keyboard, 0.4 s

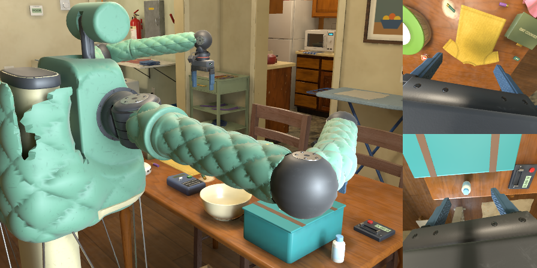R 390 523 1131, 0 100 1, 68 0 73, 86. L 3 331 1906, 0 100 0, -64 0 76, 110. Base. Camera 720, 0 28 96, 100 1 0

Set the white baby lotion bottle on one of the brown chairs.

R> a6 f21 s28 e8
